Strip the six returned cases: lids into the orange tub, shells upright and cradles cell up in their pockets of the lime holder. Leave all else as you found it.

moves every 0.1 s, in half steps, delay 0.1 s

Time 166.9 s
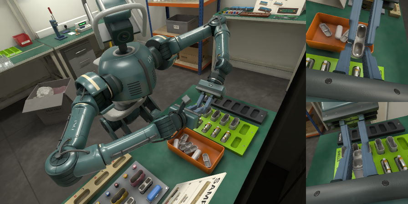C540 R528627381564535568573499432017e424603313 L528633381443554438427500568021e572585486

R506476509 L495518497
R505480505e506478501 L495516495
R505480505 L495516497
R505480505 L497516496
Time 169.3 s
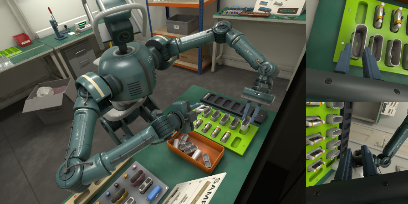C540 R527627380564535568493414550017e423620314 L578650378458579454426500567021e573587470

R500500500497498494500 L500502500
R498504498472486470500 L500512500
R497510496447472442500e495520505 L502522500
R495512495432464429500 L502530498
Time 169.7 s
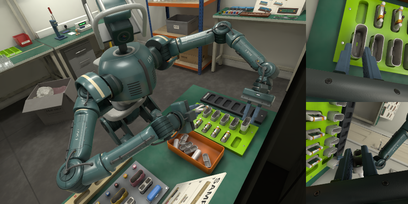C540 R527627380565534568478423560017e423621314 L578652378458579454426500567021e574588470

R495512495430462427500 L500532498
R495512495428462426500 L500526500
R497512494434464428500 L500516500500500500510
R497508496457476455500 L500506500
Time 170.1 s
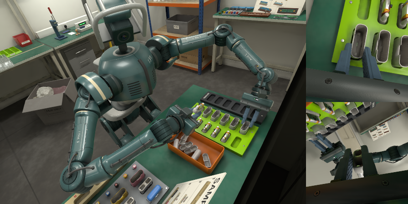C540 R526630379565535568433482572017e422627316 L578657378458579454426500567021e574591469

R498502498483490483500
hold
hold
hold
L504466509
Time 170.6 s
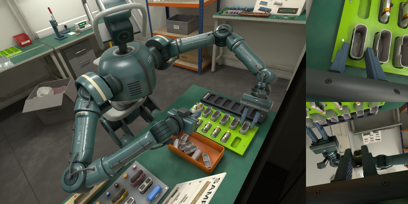C540 R526630378564535568427501568017e421629317 L578658378458579454426500567031e574591469

L499432518498500502500
L465414521493500505500
L424418518488500510500e491466561
Re500494498 L397422512484502515500e489472561
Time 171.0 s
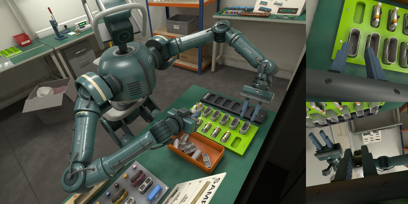C540 R526630378564535568427501568017e421629317 L576647381457577452426500567031e573587475

L388426512483502517500e490482557
L386428510483502517500
L388430512482502515500
L400438510484502513500
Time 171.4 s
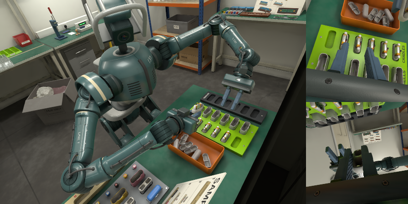C540 R526630378564535568427501568017e421628317 L553631383449566444426500568031e571582487

L412446510486502513500
L430456506490502510500
L448466505491502508500
L470482503495500505500
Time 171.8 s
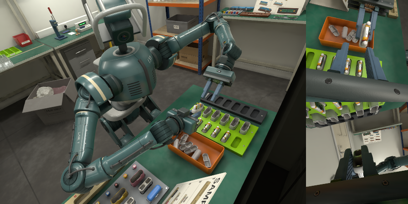C540 R526630378564535568427501568017e421628317 L535619385444556439427501568031e570581493

L490494502
hold
hold
hold
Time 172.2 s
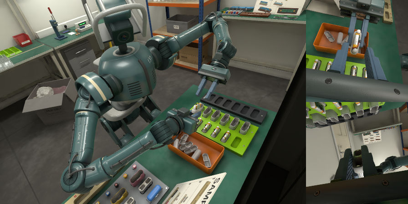C540 R526630378564535568427501568017e421628317 L531617386443553438427501568031e569581494

L492516489498500502497e502496487
L482530479496500503500e506502477
L480532477496500503497
L485526482
L492514491
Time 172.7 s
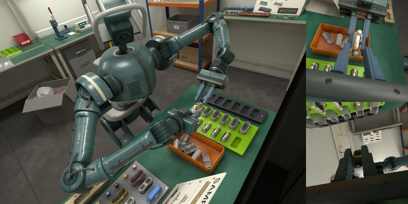C540 R526630378564535568427501568017e421629317 L528621382442551437427501568026e570582490

L497506496500500500497
hold
L500500500500500500497
hold
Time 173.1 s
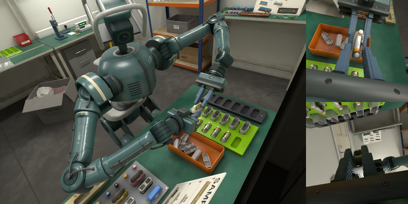C540 R526630378564535568427501568017e421629317 L527623381442551436427501568023e571583489

L500500500500500500497
hold
L500498500500500500497
hold
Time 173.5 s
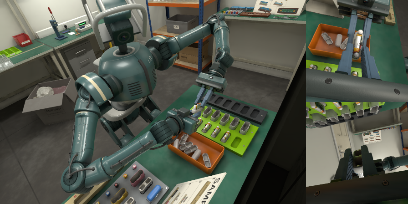C540 R526630378564535568427501568017e421629317 L527623381442551436427501568016e571583489

L500500500500500500497
hold
L500500500500500500497
hold
hold
R500500500500500500519
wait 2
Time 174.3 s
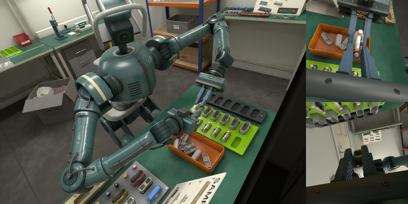C540 R526630378564535568427501568021e421629317 L527623381442551437427501568015e571583489

hold
hold
hold
R492498491
R478496478
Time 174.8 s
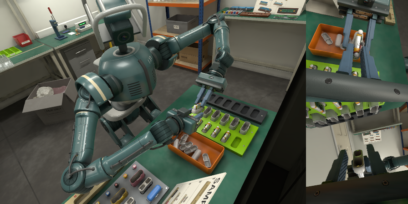C540 R526630378564535568427501568036e421629317 L527623381442551437427501568015e571583489

R465494466 L515508505
R462492460 L541526515504498497500
R457484453500500500534 L566546504509498492500
R447468442e435474501 L582560471518500485500
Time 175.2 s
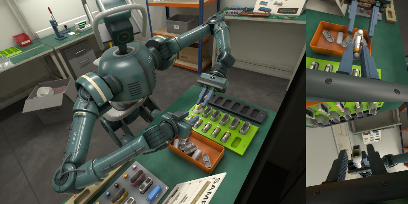C540 R520629372564535568427501569036e413628317 L531625383442552437427501568015e571584490

R439458434e434468504 L585566442523500482500
R437452430e432464506 L585566432523498480500
R442458439 L580562435521498480500
R453464454 L571554443519498482500
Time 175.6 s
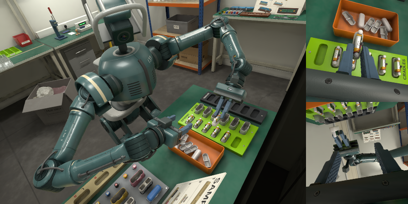C540 R508621359565535568428501569068e400622318 L548638374449566445426500568015e573584476

R470478469 L558544451516498485500
R485490484 L548536461512500488500e490502433
R497498496 L532522474509500492500
L516510487
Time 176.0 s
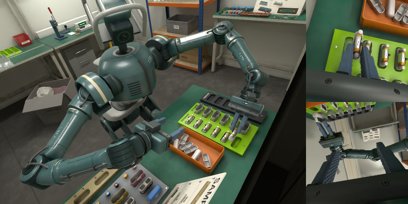C540 R501616352565535568427501569070e393618319 L561648363457577453426500568015e571585459

L504502497
hold
hold
L500514502498500500500
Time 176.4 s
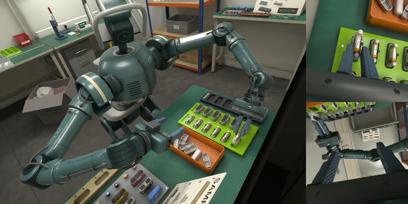C540 R501616352565535568427501569070e393618319 L563649362458579455426500568015e571585456

L500528502498500502500
L500536502
L500532500498500502500
L500524500
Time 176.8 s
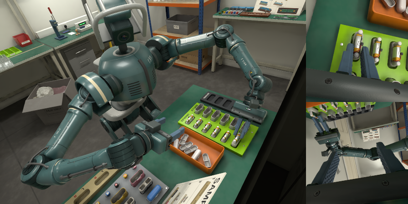C540 R501616352565535568427501569070e393618319 L563654362457578454426499568015e571588456

L500516500500500500513
L500508500
hold
hold
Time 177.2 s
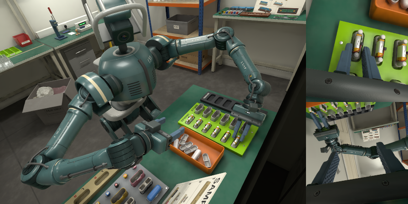C540 R501616352565535568427501569070e393618319 L563658362457578454426499568024e572590456

hold
hold
L507462507500500500504
L512426520500500500540
L509402549500500500538
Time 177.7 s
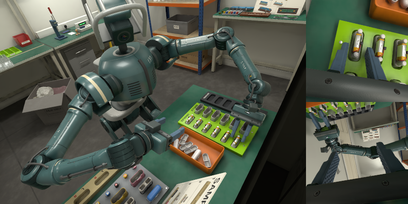C540 R501616352565535568427501569070e393618319 L563656363457578454426499568032e572589457

L497406576502500500500e495442584
L489410597e490444605
L482424605502500498500
L484436601
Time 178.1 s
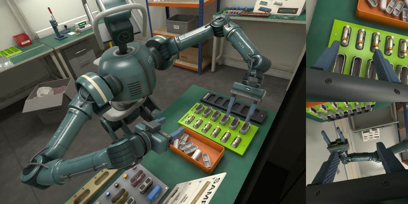C540 R501616352565535568427501569070e393619319 L563636377458578454426500567068e571578473

L485442588
L486454570502500500500
L490466555
L493482532
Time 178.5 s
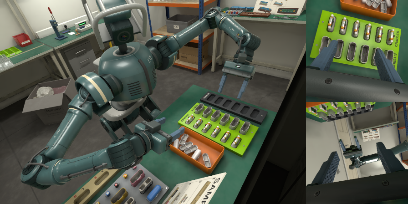C540 R501616352565535568427501569070e393618319 L560624395459579454426501567070e568575493

hold
hold
hold
hold
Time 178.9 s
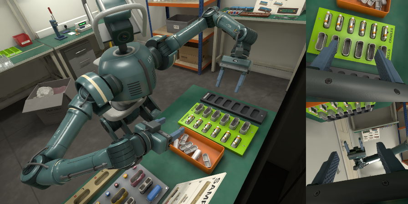C540 R501616352565535568427501569070e393618319 L559621399459579454426500567070e567576497

hold
hold
hold
hold
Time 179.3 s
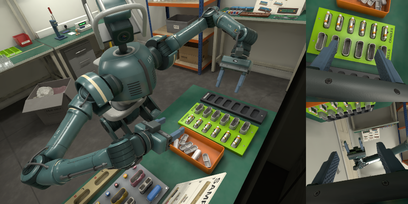C540 R501616352565535568427501569070e393618319 L559622399459579455426500567070e567576497

hold
hold
hold
hold
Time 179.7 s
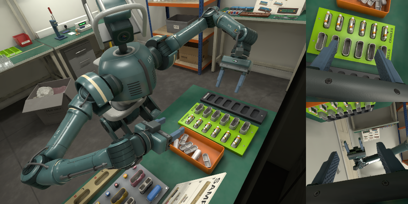C540 R501616352565535568427501569070e393618319 L559622399459579455426500567070e567576497

done
